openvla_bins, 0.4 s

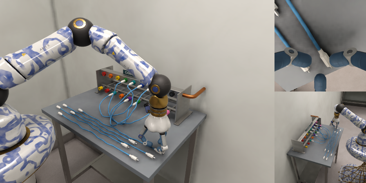R 73 210 714, 0 91 41, 98 7 -16, 29, tips 0 -22 132, 20 11 132, -20 11 132. Base. Camera 511, 0 -91 -41

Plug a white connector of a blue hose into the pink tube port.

128 147 136 128 128 128 51 128 128 128 128 128 128 128 128 128 128 128 128
